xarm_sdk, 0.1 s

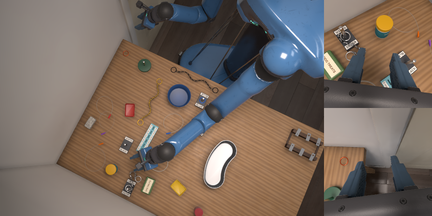R 431 -289 143, 48 -36 -80, -60 -80 0, 46. L 710 345 145, 67 -3 -74, -6 -100 -1, 46. Base. Camera 564 357 1526, -5 -14 -99, -92 39 -1
right.set_servo_cartesian([431.5, -288.8, 143.1, 179.9, -36.6, -36.5])
right.set_gripper_position(419)
left.set_servo_cartesian([709.5, 345.2, 145.2, -179.4, -42.3, -3.7])
left.set_gripper_position(415)
base.move(0.0, 0.0, 0.0)

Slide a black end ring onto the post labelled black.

right.set_servo_cartesian([431.5, -288.8, 143.2, 180.0, -36.6, -36.5])
left.set_servo_cartesian([674.0, 307.7, 143.2, -179.9, -41.7, -6.4])
base.move(0.0, 0.1, 0.0)
